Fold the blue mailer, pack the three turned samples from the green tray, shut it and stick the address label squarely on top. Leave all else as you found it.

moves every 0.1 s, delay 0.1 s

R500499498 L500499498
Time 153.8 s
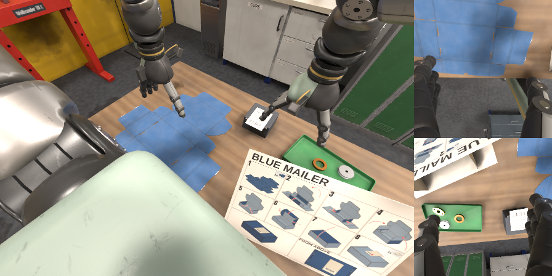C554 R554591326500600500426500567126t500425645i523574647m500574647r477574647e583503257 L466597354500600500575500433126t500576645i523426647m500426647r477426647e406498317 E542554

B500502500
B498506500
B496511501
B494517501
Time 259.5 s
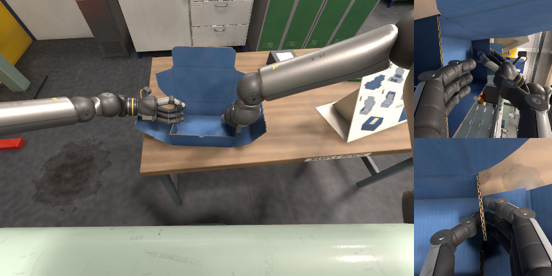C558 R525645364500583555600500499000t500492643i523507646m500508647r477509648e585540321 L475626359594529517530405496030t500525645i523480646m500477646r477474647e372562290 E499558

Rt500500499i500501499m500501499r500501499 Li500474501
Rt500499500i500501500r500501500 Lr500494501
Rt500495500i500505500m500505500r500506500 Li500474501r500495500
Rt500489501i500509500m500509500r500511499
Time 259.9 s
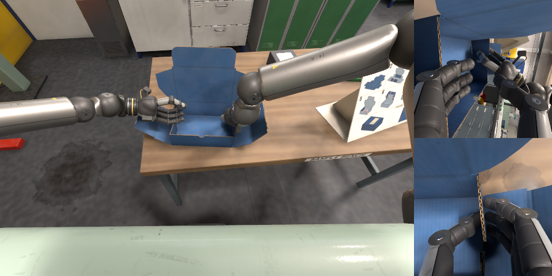C558 R525645364500584555600500499002t500490643i523509646m500510647r477510647e585540321 L475626359594529517530405496030t500525645i523479646m500477646r477474648e372562290 E499558

Rt500489501r500512499 Li500473501r500496500
Rt500493501r500511499
Li500473501
Rr500506501 Lr500495500
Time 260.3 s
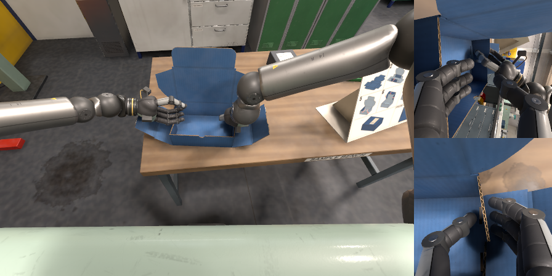C558 R525645364500584554600500499019t500481644i523517646m500518647r477518645e585540321 L475626359594529517530405496030t500525645i523478647m500477646r477475647e372562290 E499558

R500493499 Lr500495500
R500480498r500503502 L499513501i500473500
R503466495499499501500t500495501i500505501m500505500r500503501 L499512501r500495501
R510457491497498504500t500492500i500509500m500508499r500504500
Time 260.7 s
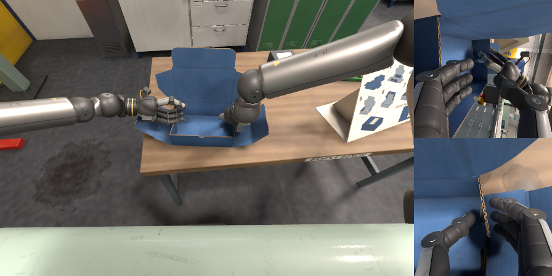C558 R525641363500584554600500499021t500480645i523518646m500519647r477524646e586537321 L475626359594529517530405496030t500525645i523477647m500477646r477476646e372562290 E499558

R519455487494497507500t500489500i500511500m500511500r500506500e544472472
R526457484492496509500t500488500i500512500m500511500r500509500
R527462484492496510500t500490500i500510500m500510500r500508500 Lr500496501
R523470486492496509500t500493500m500506500 L500513502
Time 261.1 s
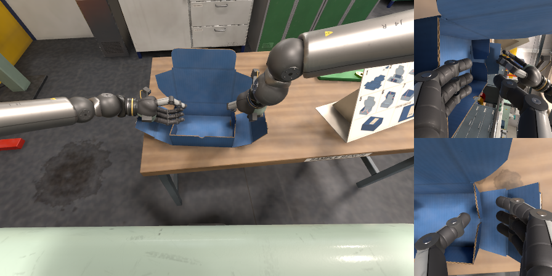C558 R532622357490587548600509503041t500470645i523529647m500529647r477530647e604526309 L475626359594529517530405496030t500525645i523475647m500477646r477476647e372562290 E499558

R515480491494497506500 Li500476500
R506491497 Li500477500
Li500483500
Li500485500r500493500
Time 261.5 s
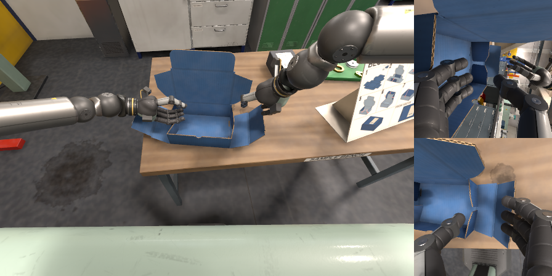C558 R538613353480589540598519506053t500464645i523535646m500535647r477535646e617525297 L475627359594529517530405496030t500525645i523470648m500477646r477478647e371562290 E499558

Li500486500
Li500487500
R502501501500500501500 Li500489500r500491501
R513504500500498505500 L498511500i500490500
